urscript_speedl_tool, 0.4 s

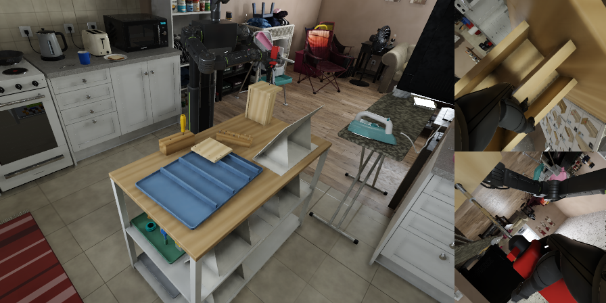R 363 442 1696, 98 3 -19, 19 9 98, 31, tips 11 -2 106, 22 45 100, 4 38 100, -12 40 99, -25 48 90. L 357 733 1644, 40 6 -91, 91 -12 39, 0, tips 6 -34 101, 17 -36 54, 4 -34 54, -8 -29 49, -20 -72 92. Base. Camera 1646, 4 57 82, 100 -7 0

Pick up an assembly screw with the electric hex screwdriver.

speedl(in_tool([0.000, 0.000, 0.001, 0.00, 0.00, 0.00]), a=5) # right
rq_move(206) # right
set_thumb([0.000, 0.000, 0.000]) # right
set_index([0.000, 0.000, 0.000]) # right
set_middle([0.000, 0.000, 0.000]) # right
set_ring([0.000, 0.000, 0.000]) # right
set_little([0.000, 0.000, 0.000]) # right
speedl(in_tool([0.000, 0.000, 0.000, 0.00, 0.00, 0.00]), a=5) # left
rq_move(255) # left
set_thumb([0.000, 0.000, 0.000]) # left
set_index([0.000, 0.000, 0.000]) # left
set_middle([0.000, 0.000, 0.000]) # left
set_ring([0.000, 0.000, 0.000]) # left
set_little([0.000, 0.000, 0.000]) # left
set_base([0.000, 0.000, 0.000])
